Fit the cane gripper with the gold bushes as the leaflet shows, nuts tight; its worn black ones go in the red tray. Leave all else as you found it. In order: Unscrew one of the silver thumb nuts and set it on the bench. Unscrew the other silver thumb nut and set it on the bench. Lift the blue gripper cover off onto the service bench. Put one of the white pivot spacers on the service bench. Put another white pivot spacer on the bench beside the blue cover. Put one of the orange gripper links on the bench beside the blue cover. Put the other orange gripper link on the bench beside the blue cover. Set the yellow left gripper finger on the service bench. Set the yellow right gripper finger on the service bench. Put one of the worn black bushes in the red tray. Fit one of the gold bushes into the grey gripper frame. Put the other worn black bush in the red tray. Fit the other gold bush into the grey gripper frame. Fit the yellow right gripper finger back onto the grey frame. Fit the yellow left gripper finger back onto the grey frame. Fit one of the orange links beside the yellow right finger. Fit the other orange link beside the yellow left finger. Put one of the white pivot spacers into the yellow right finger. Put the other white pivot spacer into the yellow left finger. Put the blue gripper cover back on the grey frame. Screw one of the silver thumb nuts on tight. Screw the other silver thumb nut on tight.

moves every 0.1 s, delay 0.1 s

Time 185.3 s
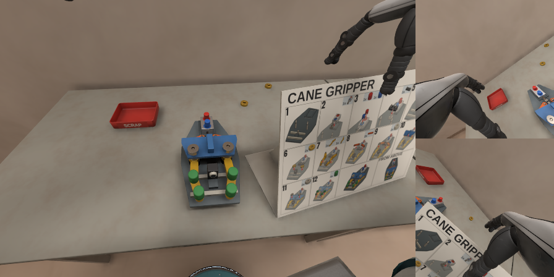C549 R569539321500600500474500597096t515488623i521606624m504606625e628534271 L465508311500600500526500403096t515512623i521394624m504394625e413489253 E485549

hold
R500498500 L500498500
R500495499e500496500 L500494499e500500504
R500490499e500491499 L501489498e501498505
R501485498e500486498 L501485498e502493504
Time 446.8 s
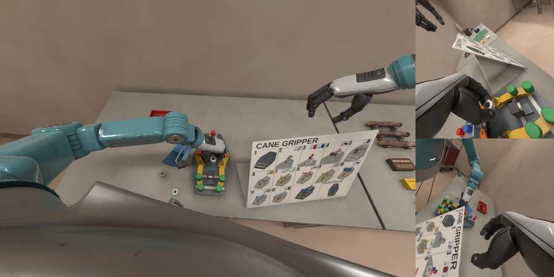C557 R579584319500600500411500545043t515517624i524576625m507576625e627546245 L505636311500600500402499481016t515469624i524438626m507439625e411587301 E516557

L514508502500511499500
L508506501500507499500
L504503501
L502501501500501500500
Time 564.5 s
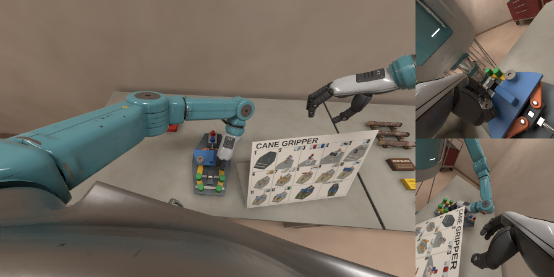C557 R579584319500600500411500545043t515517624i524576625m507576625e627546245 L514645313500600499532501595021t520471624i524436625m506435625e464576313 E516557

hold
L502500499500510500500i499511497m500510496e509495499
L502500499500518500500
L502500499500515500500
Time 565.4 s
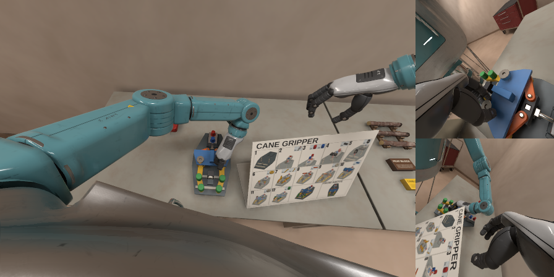C557 R579584319500600500411500545043t515517624i524576625m507576625e627546245 L514645314499600500547501588019t519470624i524438625m505434625e468574313 E516557

L502499498500500499500t500501500i500499500m500499500
L502498498t499501500i500499500m500498500
L501490499t498501500i500498500m500497500
L499481500500499500500t498502500i500497500m500497500
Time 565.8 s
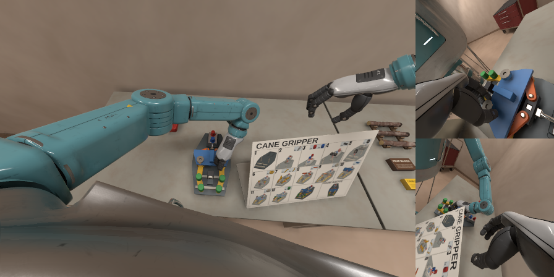C557 R579584319500600500411500545043t515517624i524576625m507576625e627546245 L514645313500600500547500588024t521473624i525436625m505433625e467574313 E516557

L491479501499492501500t497506500i500491500m500494500
L480483502497483502500t497506500i499493500m501496500
L468490504494472502500t497504500e450501511
L461497504493465501500e438505507
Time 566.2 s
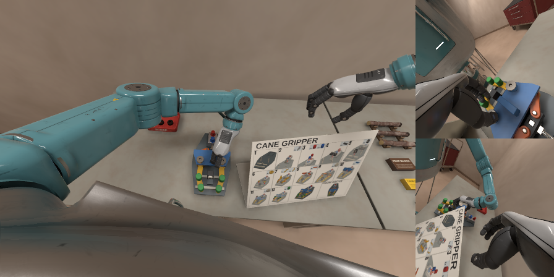C557 R579584319500600500411500545043t515517624i524576625m507576625e627546245 L509636314499600497532503595036t517479625i524428626m506427625e459572316 E516557

L461502504493465500500e437507500
L466507503493470500500t499500500
L477515502495481500500
L488522501498490500500
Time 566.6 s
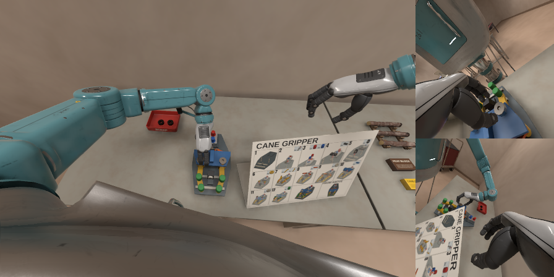C557 R579584319500600500411500545043t515517624i524576625m507576625e628546245 L494638315502599487486513598037t516479624i524427625m506427625e435575317 E516557

L497519501
L499512500
L500505500
hold
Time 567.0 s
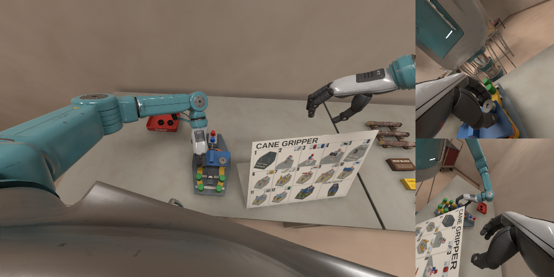C557 R579584319500600500411500545043t515517624i524576625m507576625e627546245 L492645315502599487481514597037t515479624i524427625m506427625e431578315 E516557

hold
Lt500495500i500505500m500505500
hold
L500501500499500500500t500495500i500505500m500505500
Lt500495500i500506500m500505500
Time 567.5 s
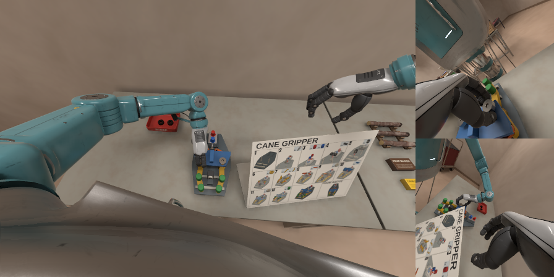C557 R579584319500600500411500545043t515517624i524576625m507576625e627546245 L492645315502599487481513597029t515475624i524432626m506431625e431578315 E516557

Li500505500m500505500
Lt500499500i500501500m500501500
Lt500490497i499504498m500504498
Lt501481494i499509497m500508496
Lt502475491i498512496m500511495
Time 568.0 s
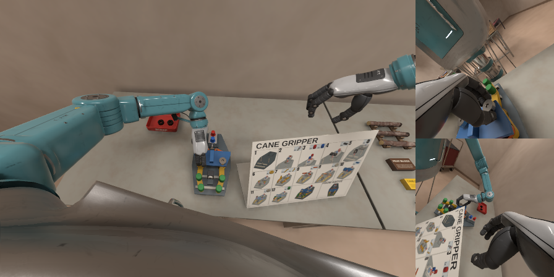C557 R579584319500600500411500545043t515517624i524576625m507576625e627547245 L492645315502599486481514597025t515474625i524434626m506434626e432578315 E516557

hold
L500499499500504500500i498512496m499512495
L501499499500511500500t502477492
L501500499500516500500
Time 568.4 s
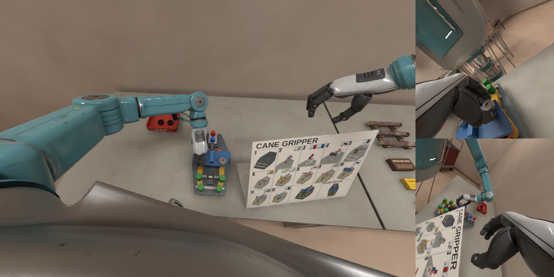C557 R579584319500600500411500545043t515517624i524576625m507576625e627546245 L492645315502599486483514598022t515472624i524435625m506434625e432578315 E516557

L501499500500517500500
L500499500500518500500
L500500500500518500500
L499500500500514500500t497477492i499513496m501509496
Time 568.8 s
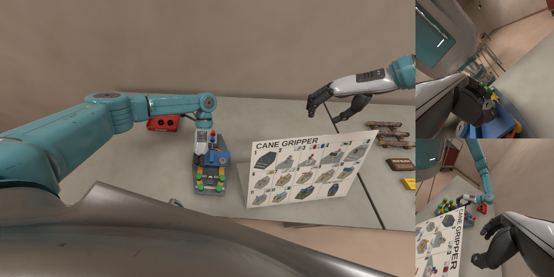C557 R579584319500600500411500545043t515517624i524576625m507576625e627546245 L492645315499599486503514599022t519472624i523435625m505436624e439578316 E516557

L499499500
Lt494477492m501508497
hold
hold
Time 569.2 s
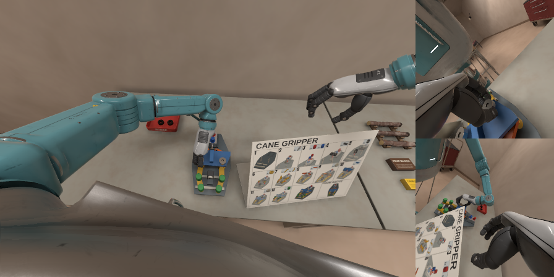C557 R579584319500600500411500545043t515517624i524576625m507576625e627546245 L492645315497599487518514597021t521472624i525436625m506436624e443578316 E516557

L499500500500511500500t493477492e510495502
L499500500500519500500
L500499500500515500500
Lt491477492
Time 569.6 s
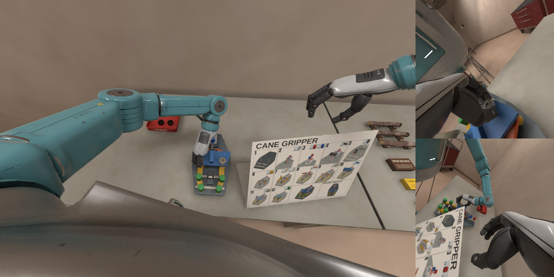C557 R579584319500600500411500545043t515517624i524576625m507576625e627547245 L492645315495599487533514593020t521471624i524436625m506435625e446576317 E516557

Li498510497m500510496
hold
hold
L501500499499510500500t491478492
L501500499499518500500
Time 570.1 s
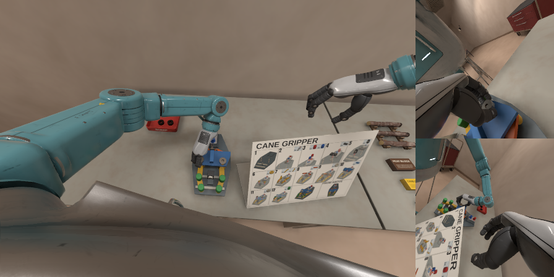C557 R579584319500600500411500545043t515517624i524576625m507576625e627547245 L492645315495599487535514593020t520471624i524436625m506435625e447576317 E516557

L502499499500515500500
Lt489478492
hold
Lt489479492i499508498m500512495
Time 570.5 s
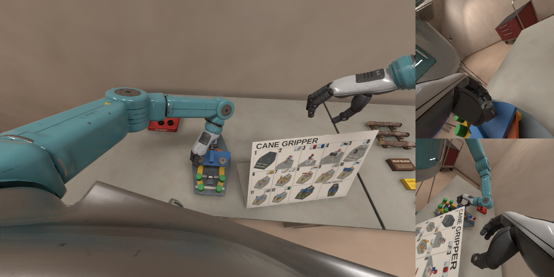C557 R579584319500600500411500545043t515517624i524576625m507576625e627547245 L491645315492599488550514585019t520470624i524438625m506434625e451576316 E516557

hold
L504499497499506500500
L504499497499515499500
L504499497500517499500t488479492i499506498
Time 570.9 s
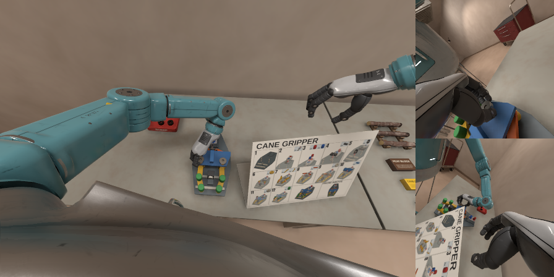C557 R579584319500600500411500545043t515517624i524576625m507576625e628547245 L491645315492599488552514584018t519470624i524439625m506434625e452576316 E516557

L504499497500510499500
hold
Li499504498m501513494
hold
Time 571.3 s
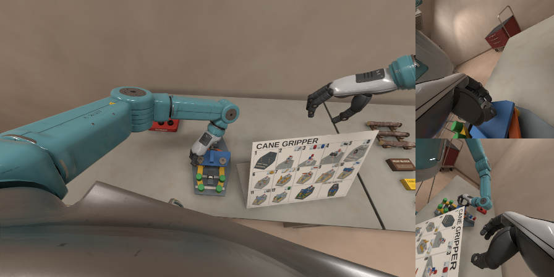C557 R579584319500600500411500545043t515517624i524576625m507576625e628547245 L491645316490599490564514576017t519469624i524441624m506434625e454575316 E516557

Lt493486495i499503499m500511496
Lt497495499i500501500m499504499
Lt500501500i500499500m499500500
L505499496t499501500i500498500m499499500
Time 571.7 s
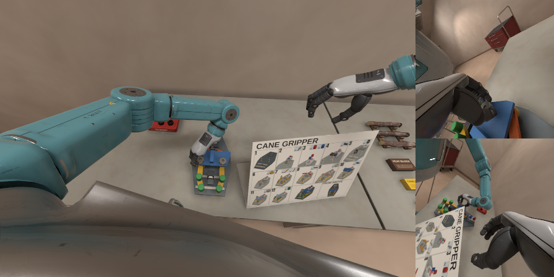C557 R579584319500600500411500545043t515517624i524576625m507576625e628547245 L491645316490599490564514576017t520469624i524441624m507434625e454575316 E516557

L504498497t498502500i500498500m499498500
L503490497t498502500i500498500m499498500e500491505
L500482498500498500500t497505500i500494500m500495500e496482510
L493477500500491500500t496506500i499491501e484476513
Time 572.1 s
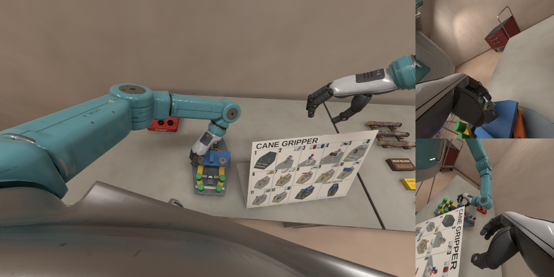C557 R579584319500600500411500545043t515517624i524576625m507576625e627547245 L492643315491599490565514575025t520474624i525436625m505431626e454574317 E516557

L485476501500482499500t496505500e469478512
L476479502501471499500e450485507
L468483502502463499500m501500500e435490501
L464486502503458499500
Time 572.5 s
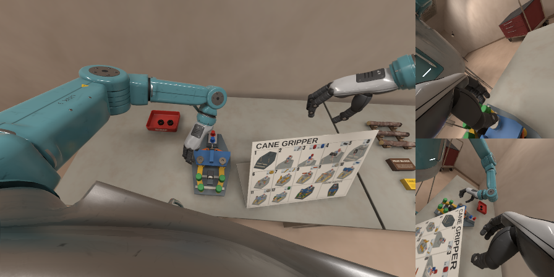C557 R579584319500600500411500545043t515517624i524576625m507576625e627546245 L486634315494599490545512589036t516479624i524428626m506427626e441565321 E516557

L464486503503457499500
L465487502502457500500
L465487502502457501500
L465486502503457501500
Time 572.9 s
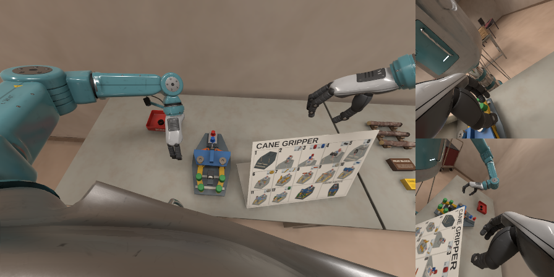C557 R579584318500600500411500545043t515517624i524576625m507576625e627546245 L470627316501600493477507597037t516479624i524428626m507427626e411561316 E516557

L465486502503458501500
L466487502502460501500
L469488502501462502500
L476491501501470502500
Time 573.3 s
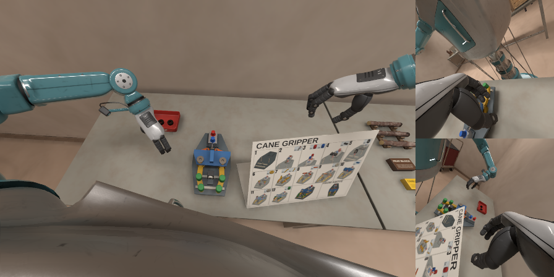C557 R579584318500600500411500545043t515517624i524576625m507576625e627546245 L456621317501600499426502567037t516479624i524428626m507427626e387555300 E516557

L483493501501478501500
L489496501500487501500
L493498501500493501500
L497499500500497500500
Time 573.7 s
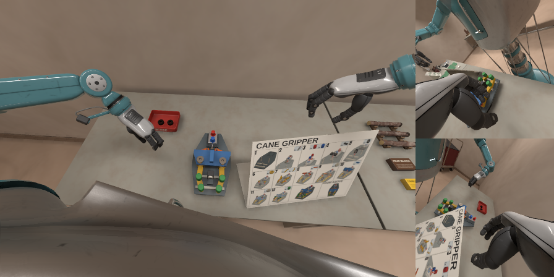C557 R579584318500600500411500545043t515517624i524576625m507576625e627546245 L449619318500600500410500543037t516479624i524428626m507427626e377549288 E516557

hold
hold
hold
hold
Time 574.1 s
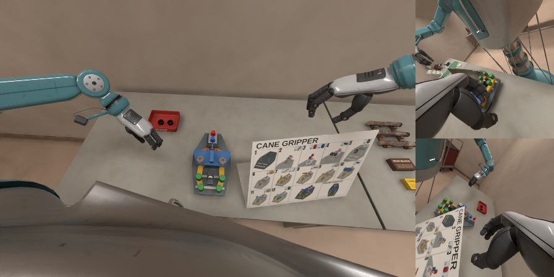C557 R579584318500600500411500545043t515517624i524576625m507576625e627546245 L448618318500600500409500541037t516479624i524428626m507427626e377549287 E516557

hold
hold
hold
hold
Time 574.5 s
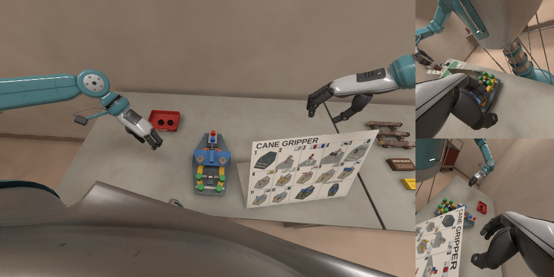C557 R579584318500600500411500545043t515517624i524576625m507576625e627546245 L448618318500600500409500541037t516479624i524428626m507427626e377549287 E516557

hold
hold
hold
hold
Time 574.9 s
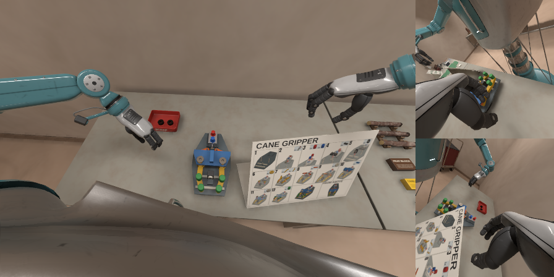C557 R579584318500600500411500545043t515517624i524576625m507576625e627546245 L448618318500600500409500541037t516479624i524428626m507427626e377549287 E516557

done
